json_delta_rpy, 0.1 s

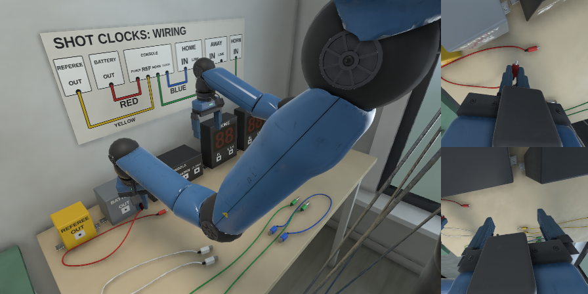R 636 -60 236, 0 0 -100, 0 -100 0, 94. L 604 260 101, 17 -12 -98, -57 -82 0, 13. Base. Camera -5 495 640, 63 -60 -49, -70 -71 -3

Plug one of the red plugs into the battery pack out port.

{"left": {"position": {"x": 2.2, "y": 6.2, "z": -5.3}, "rotation": {"roll": 0.1, "pitch": -0.1, "yaw": 7.4}, "grip": 0.00}}
